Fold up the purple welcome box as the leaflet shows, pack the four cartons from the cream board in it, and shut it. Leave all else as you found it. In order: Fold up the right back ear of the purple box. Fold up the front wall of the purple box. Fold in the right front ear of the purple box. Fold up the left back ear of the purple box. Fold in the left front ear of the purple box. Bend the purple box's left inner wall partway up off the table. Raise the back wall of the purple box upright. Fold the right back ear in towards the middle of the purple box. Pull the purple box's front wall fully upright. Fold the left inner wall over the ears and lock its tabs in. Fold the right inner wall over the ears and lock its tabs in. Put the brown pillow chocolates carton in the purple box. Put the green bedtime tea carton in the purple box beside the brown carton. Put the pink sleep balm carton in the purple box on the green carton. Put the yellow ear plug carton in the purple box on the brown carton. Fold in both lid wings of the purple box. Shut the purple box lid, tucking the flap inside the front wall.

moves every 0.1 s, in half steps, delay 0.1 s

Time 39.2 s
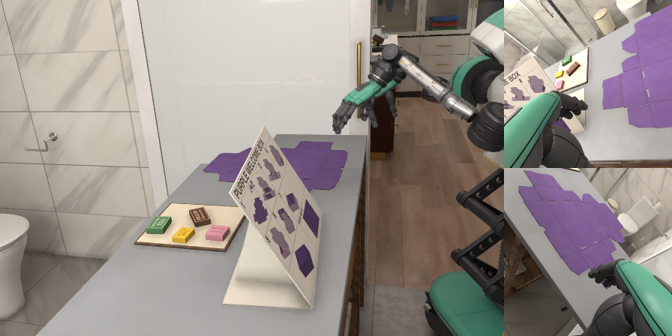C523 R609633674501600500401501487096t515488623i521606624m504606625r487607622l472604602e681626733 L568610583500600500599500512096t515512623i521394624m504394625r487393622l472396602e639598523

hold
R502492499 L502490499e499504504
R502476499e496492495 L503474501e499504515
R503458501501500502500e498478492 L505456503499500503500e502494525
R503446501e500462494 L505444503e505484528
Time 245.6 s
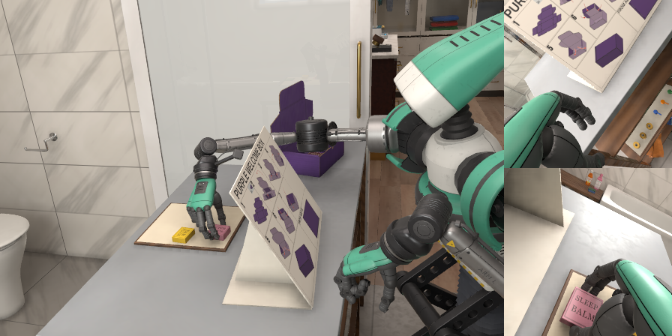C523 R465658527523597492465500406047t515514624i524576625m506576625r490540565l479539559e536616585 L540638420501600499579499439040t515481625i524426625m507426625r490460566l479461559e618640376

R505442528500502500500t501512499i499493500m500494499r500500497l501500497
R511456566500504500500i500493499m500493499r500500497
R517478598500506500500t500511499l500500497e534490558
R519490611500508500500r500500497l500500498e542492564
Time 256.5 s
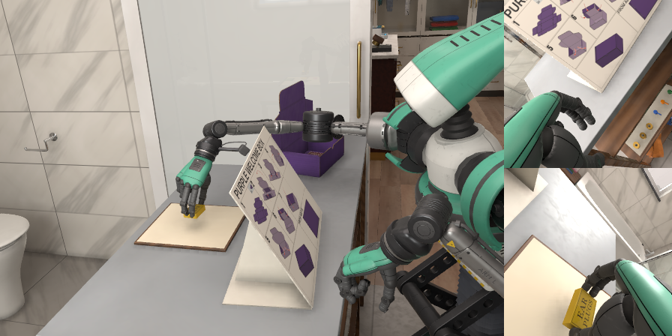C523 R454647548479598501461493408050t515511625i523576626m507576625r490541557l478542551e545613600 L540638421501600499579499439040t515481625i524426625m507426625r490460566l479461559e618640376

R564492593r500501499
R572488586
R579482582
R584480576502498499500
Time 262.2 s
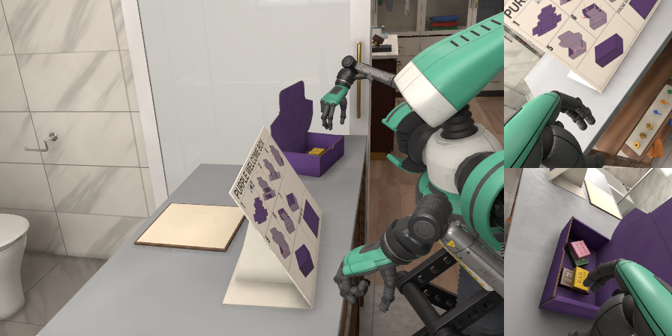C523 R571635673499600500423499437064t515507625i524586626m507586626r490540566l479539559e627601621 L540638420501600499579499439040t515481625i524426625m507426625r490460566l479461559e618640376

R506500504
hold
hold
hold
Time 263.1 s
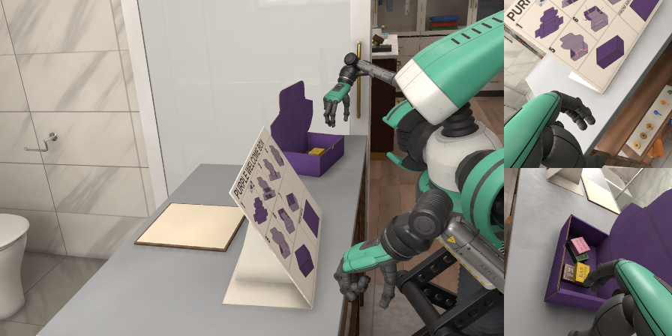C523 R572630673499600500422499437064t515507625i524586626m507586626r490540566l479539559e628599622 L540633421501600499579499439040t515481625i524426625m507426625r490460566l479461559e618634376

R502444499e504466507 L502444499e508438498
R499452498e504466507 L499452498e508444498
R497460499e506466506 L499460498e509450501
R498462501e508464506 L500464500e509452503
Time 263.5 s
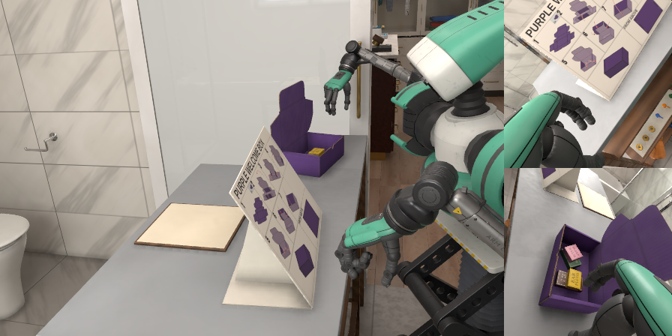C523 R572620673500600500422500437064t515507625i524586626m507586626r490540566l479539559e629592623 L540622420500600500579500439040t515481625i524426625m507426625r490460566l479461559e620622376

R500458500e506460506 L500460500e509448501
R500458500e506460504 L498460501e506448500
R498466501e506462504 L497470499499500498500e507454502
R497480499e507470502 L497484499e509466503
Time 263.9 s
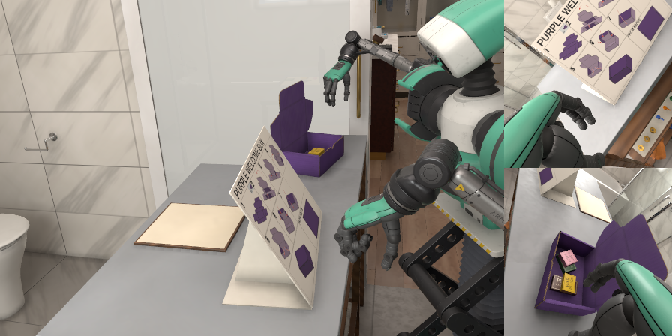C523 R572611673500600500423500437064t515507625i524586626m507586626r490540566l479539559e630584624 L540614420501600499579499439040t515481625i524426625m507426625r490460566l479461559e621611376

R497494499499500498500 L498498501
hold
L500500500
hold
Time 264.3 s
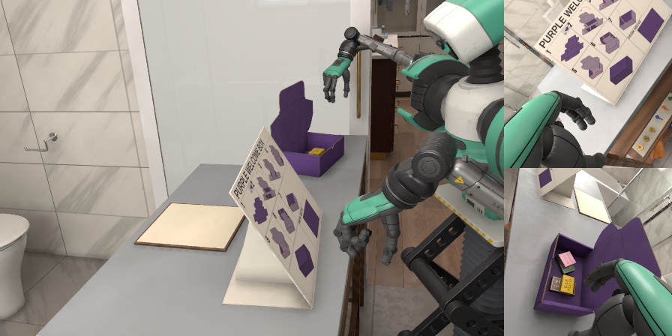C523 R571611673501600499422500437064t515507625i524586626m507586626r490540566l479539559e630582624 L540614421501600500579499439040t515481625i524426625m507426625r490460566l479461559e622609376

hold
hold
R499498498
R494500496 B500499498
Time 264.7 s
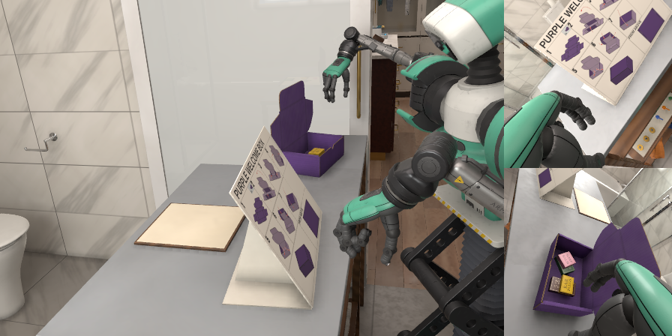C523 R571611672500600499423500437064t515507625i524586626m507586626r490540566l479539559e631582624 L540614421501600499579499439040t515481625i524426625m507426625r490460566l479461559e622609376

R491500492 B499497497
R491500490500498500500 B499496496
R488500489 B499496496
R486498488501498502500 B499496494
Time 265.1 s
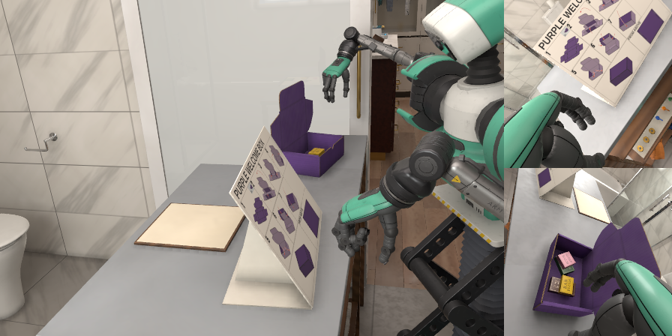C523 R571611673501600499422500437064t515507625i524586626m507586626r490540566l479539559e632582626 L539614423501600499579499438040t515481625i524426625m507426625r490460566l479461559e621609378

R482496483501496502500 B498495493
R483498480 B498494492
R481500479500496500500 B498493492
R478500478 B498492491
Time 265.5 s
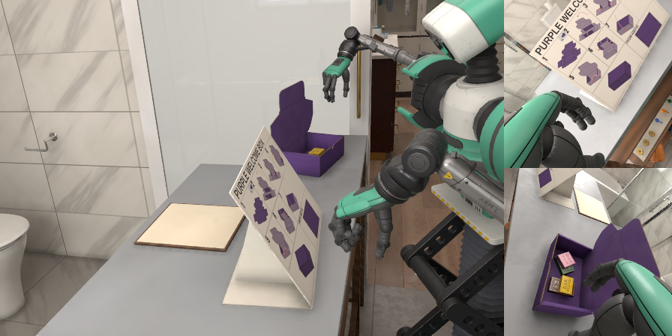C523 R571611672500600500423500437064t515507625i524586626m507586626r490540566l479539559e636583628 L538614426501600499577499437040t515481625i524426625m507426625r490460566l479461559e619609380

R473500475500496500500 B498492490
R472500473500496500500 B497491489
R469498470500496500500 B497490489
R469498468500496500500 B497490488
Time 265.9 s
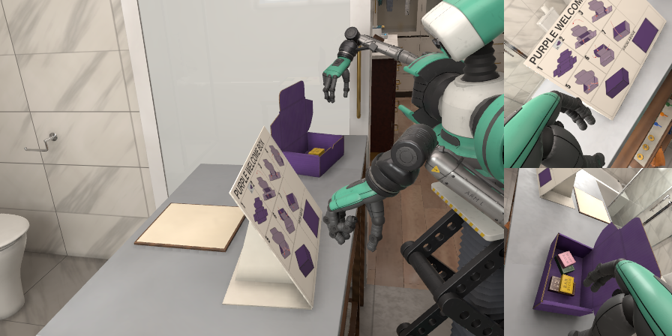C523 R571611672500600500422501437064t515507625i524586626m507586626r490540566l479539559e640583632 L536614434501600499575499434040t515481625i524426625m507426625r490460566l479461559e616609385

R467500469500494500500 B497489487
R464500466498494501500 B497489486
R462498462498494501500 B497488485
R462500460500494500500 B496488484
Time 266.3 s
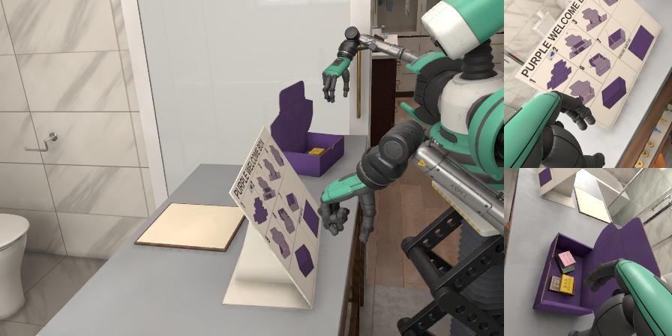C523 R571611673500600500422500437064t515507625i524586626m507586626r490540566l479539559e645583636 L535614442501600499573499432040t515481625i524426625m507426625r490460566l479461559e612609390

R459498459501494502500 B496486484
R459500459500494500500 B496486484
R457500457500492500500 B496486483
R454500456500492500500 B495486482
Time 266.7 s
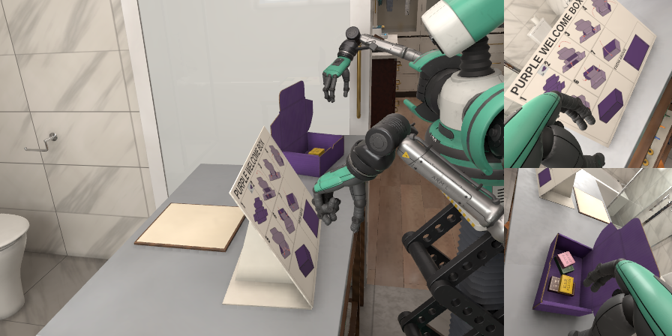C523 R571611673501600500423501437064t515507625i524586626m507586626r490540566l479539559e650583642 L533614453501600499569499428040t515481625i524426625m507426625r490460566l479461559e607609397

R453498452499492503500 B495485482
R453498452499494503500 B496485482
R453500452500494500500 B496484481
R450500451500492500500 B495484480
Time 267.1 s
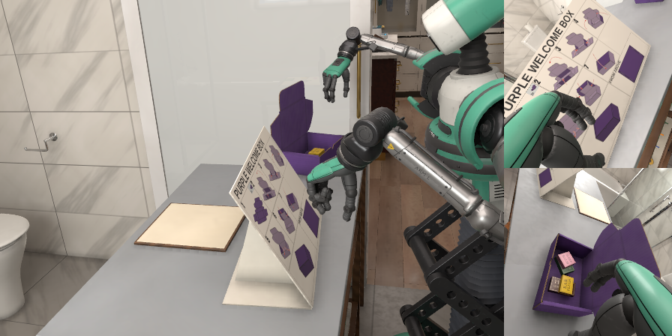C523 R571611672500600500422500437064t515507625i524586626m507586626r490540566l479539559e655582649 L532614464501600499566499425040t515481625i524426625m507426625r490460566l479461559e603609405

R448500450500492500500 B495483480
R450498449500492500500 B495484480
R450498449500492500500 B495483480
R449500447500492500500 B495483479
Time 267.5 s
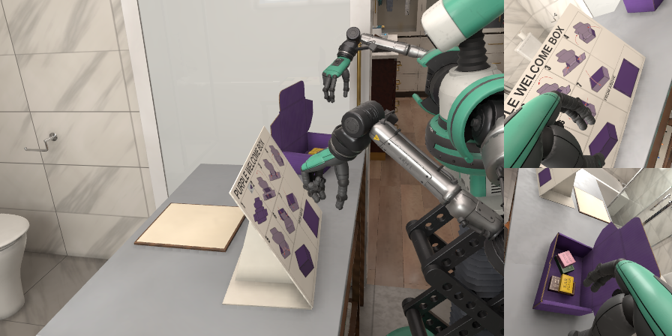C523 R571611673501600500422501437064t515507625i524586626m507586626r490540566l479539559e660582657 L531614478501600499560499420040t515481625i524426625m507426625r490460566l479461559e598609414

R447500446499492503500 B495483479
R447500448499492503500 B495483479
R447498446500492500500 B495483479
R447498446500492500500 B495483479
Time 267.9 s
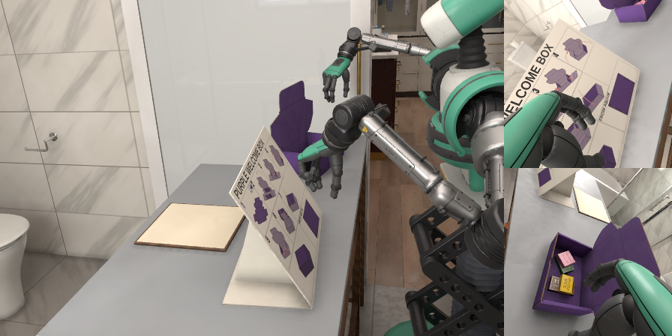C523 R571611673500600500422500437064t515507625i524586626m507586626r490540566l479539559e664581665 L531614490501600499556499417040t515481625i524426625m507426625r490460566l479461559e594609424

R447500446500490500500 B495483479
R449500445501490502500 B495482479
R447498448499492503500 B495482479
R447500448498492501500 B495483479
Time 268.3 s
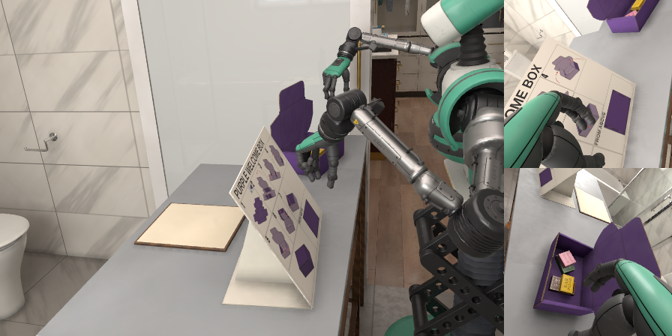C523 R571611673500600500423501437064t515507625i524586626m507586626r490540566l479539559e666580673 L531614504501600499551499414040t515481625i524426625m507426625r490460566l479461559e591609433

R447500448500492500500 B495483480
R449498447500492500500 B495483480
R449498447500492500500 B495484480
R450500451501492502500 B495484480
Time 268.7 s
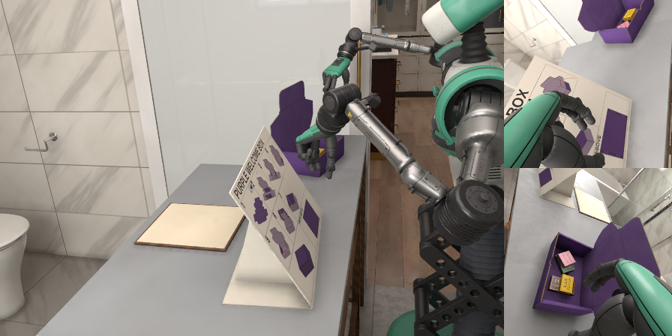C523 R571611673501600500423501437064t515507625i524586626m507586626r490540566l479539559e667580680 L533614517501600499545499411040t515481625i524426625m507426625r490460566l479461559e588609443

R450498451501494502500 B495484480
R452498450498494501500e454492507 B495484481
R453500452498492501500 B495485481
R454498454501492502500 B495485482
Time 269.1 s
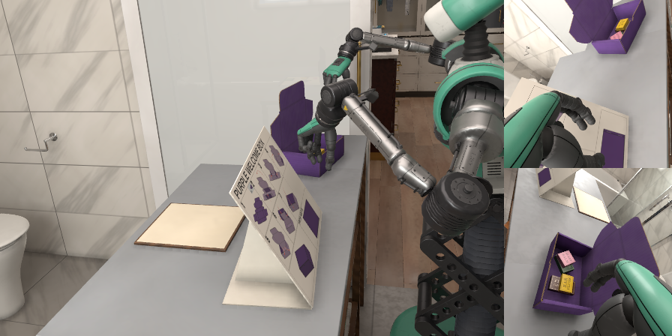C523 R571611673500600499422500437064t515507625i524586626m507586626r490540566l479539559e669579686 L536614531501600499540499408040t515481625i524426625m507426625r490460566l479461559e586609452

R455500454500492500500 B496485482
R456498455500494500500 B496486483
R457500457500494500500 B496486483
R459500459501494502500 B496487484
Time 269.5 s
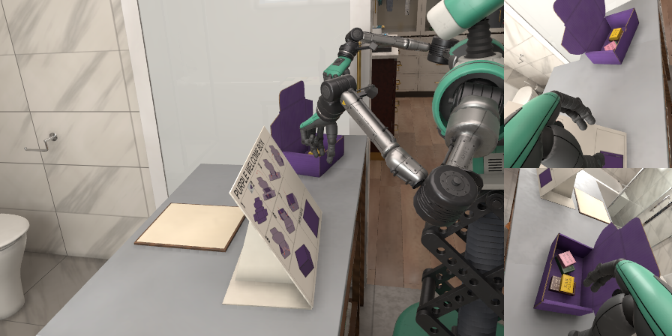C523 R571611674501600500422501437064t515507625i524586626m507586626r490540566l479539559e669579691 L538614541501600499535499406040t515481625i524426625m507426625r490460566l479461559e585609461

R462498460501494502500 B496487485
R464500461500494500500e461494498 B496488485
R465500463500494500500e463492497 B497488486
R466498467500494500500e465496497 B497489487
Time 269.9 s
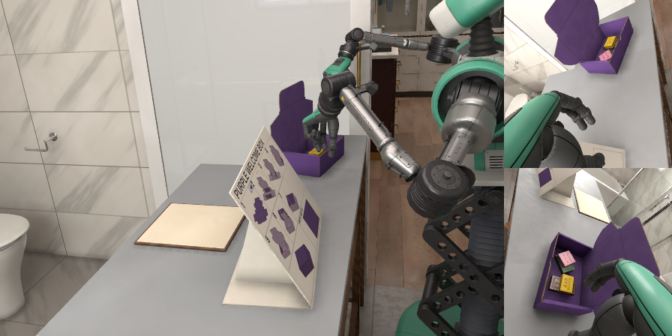C523 R572611673501600500422501437064t515507625i524586626m507586626r490540566l479539559e670578694 L541614550501600499531499405040t515481625i524426625m507426625r490460566l479461559e584610468

R467498469e467496496 B497490488
R471500469498496501500e469496495 B497491488
R474498471501496502500 B498491489
R474498473501496502500 B498491490
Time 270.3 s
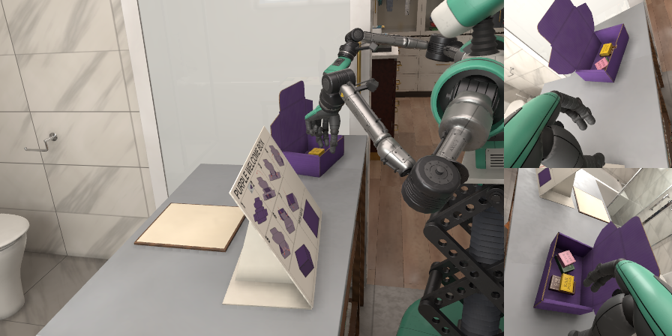C523 R572611674501600499422500437064t515507625i524586626m507586626r490540566l479539559e670577696 L544614558500600499528499404040t515481625i524426625m507426625r490460566l479461559e583609474

R476500476500496500500 B498492490
R479500482500496500500 B498493491
R481500481 B498494492
R484498482500498500500 B498495494
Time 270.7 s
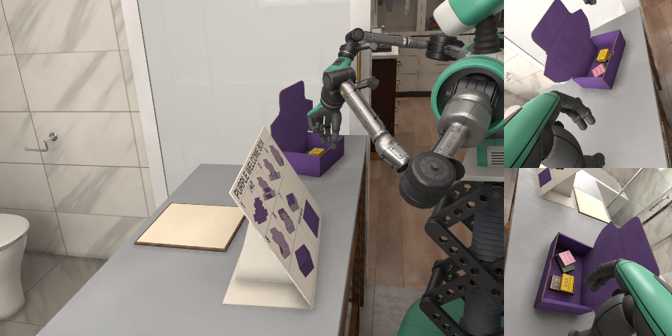C523 R572611674500600500422500437064t515507625i524586626m507586626r490540566l479539559e670577697 L546614564500600499525499403040t515481625i524426625m507426625r490460566l479461559e583609478

R487498485500498500500 B498495495
R487500487 B499496495
R491500490500498500500 B499497496
R492500494 B500498497
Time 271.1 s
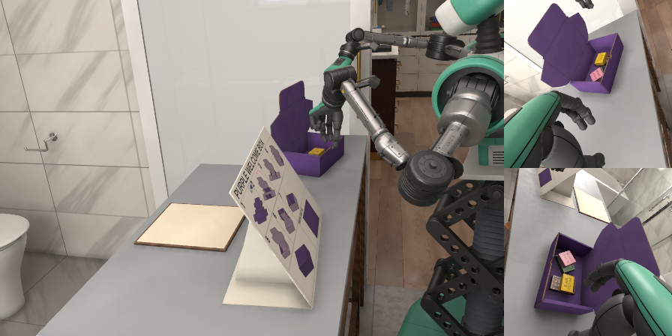C523 R572611674501600500422501437064t515507625i524586626m507586626r490540566l479539559e670577698 L547614567500600499523499403040t515481625i524426625m507426625r490460566l479461559e583609481

R494500494
B500499499
R499500498
hold
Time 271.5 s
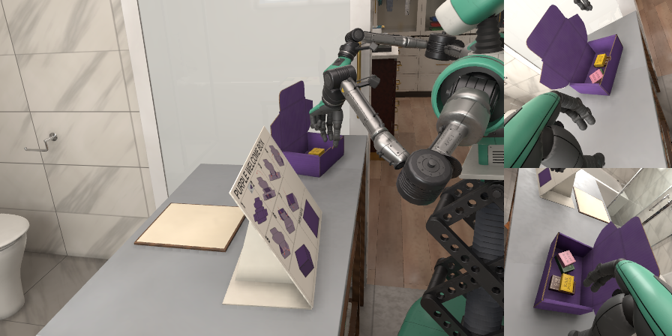C523 R572611674501600500422501437064t515507625i524586626m507586626r490540566l479539559e670577698 L547614568500600499523499403040t515481625i524426625m507426625r490460566l479461559e583609481

hold
R500498500
hold
hold
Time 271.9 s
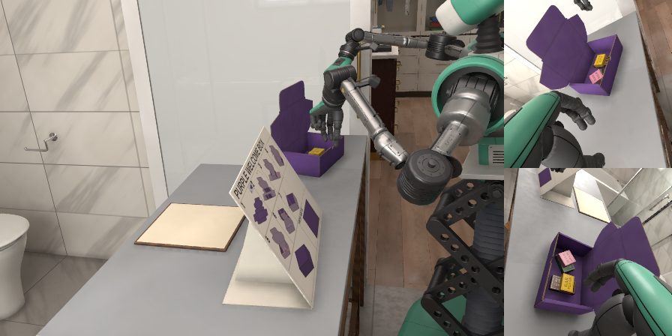C523 R572611674501600500422501437064t515507625i524586626m507586626r490540566l479539559e670577698 L547614568500600499523499403040t515481625i524426625m507426625r490460566l479461559e583609481

hold
Re500512500
Re494530500
Re487544498
Re486550496
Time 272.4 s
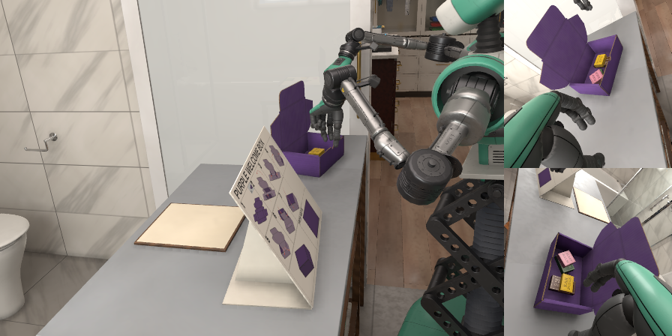C523 R572611674501600500422500437064t515507625i524586626m507586626r490540566l479539559e669583698 L547614568500600499523499403040t515481625i524426625m507426625r490460566l479461559e583610482

Re487548494
Re484550490
Re481552487
Re480552485
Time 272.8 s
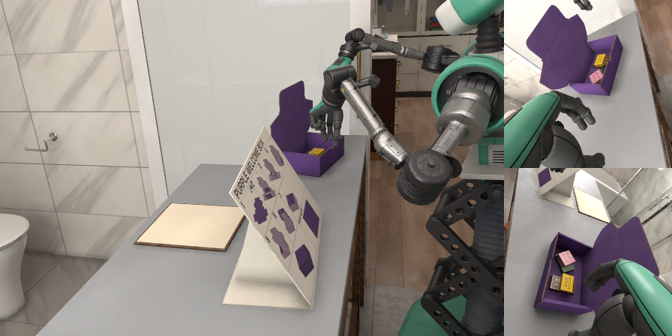C523 R572611674501600500422501437064t515507625i524586626m507586626r490540566l479539559e665593696 L547614568500600499523499403040t515481625i524426625m507426625r490460566l479461559e583609481

R500500500e477552482
R501500502500500500500e474552479
Re473550475
Re478536478
